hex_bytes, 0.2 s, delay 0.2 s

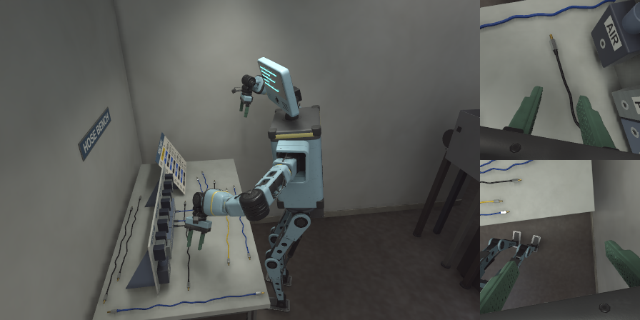R 28 657 1831, -15 99 -4, -24 0 97, 110. L -197 969 946, -17 86 -49, -94 1 34, 45. Base. Camera 1085, 0 49 87, 100 -1 0

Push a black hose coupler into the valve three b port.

8008008008008008000008F581E9949097F4648986800800800
